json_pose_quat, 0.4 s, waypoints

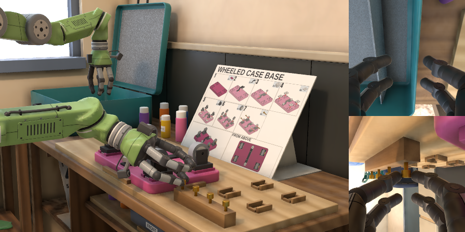R 436 -383 85, 57 -71 -42, 78 63 0, 12, tips 18 -15 147, 18 14 147, -18 14 147, -18 -15 147. L 607 425 156, 0 0 -100, -1 -100 0, 43, tips 18 30 146, 18 -29 146, -18 -29 146, -18 29 146. Base. Camera -134 -1233 404, 53 83 -19, 84 -54 0
{"right": {"position": [0.436, -0.383, 0.085], "rotation": [0.484, 0.363, 0.762, -0.233], "gripper": 0.012, "thumb": [0.018, -0.015, 0.147], "index": [0.018, 0.014, 0.147], "middle": [-0.018, 0.014, 0.147], "ring": [-0.018, -0.015, 0.147]}, "left": {"position": [0.607, 0.425, 0.156], "rotation": [0.000, -1.000, 0.005, 0.001], "gripper": 0.043, "thumb": [0.018, 0.030, 0.146], "index": [0.018, -0.029, 0.146], "middle": [-0.018, -0.029, 0.146], "ring": [-0.018, 0.029, 0.146]}, "base": [0.000, 0.000, 0.000]}

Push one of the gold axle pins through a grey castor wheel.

{"right": {"position": [0.435, -0.383, 0.085], "gripper": 0.000, "thumb": [0.018, 0.004, 0.138], "index": [0.018, -0.014, 0.133], "middle": [-0.018, -0.012, 0.133], "ring": [-0.018, 0.010, 0.134]}, "left": {"position": [0.607, 0.424, 0.156], "middle": [-0.018, -0.028, 0.146]}}
